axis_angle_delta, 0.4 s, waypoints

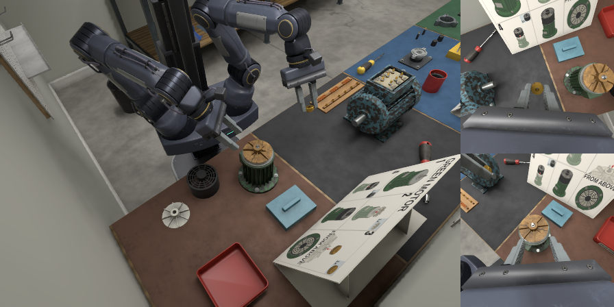R 484 -39 200, 36 51 -78, 82 -58 0, 52. L 497 194 224, 45 3 -89, -19 -97 -12, 25. Base. Camera 976 -234 795, -59 21 -78, 43 90 -9

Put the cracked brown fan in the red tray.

right position: 0.9 3.2 -0.1; rotation: 0.43 -0.88 -0.19 0.3
left position: -0.3 3.7 0.1; rotation: 0.11 -0.99 -0.02 5.2; gripper: 1.7
base: 0.0 0.0 0.0
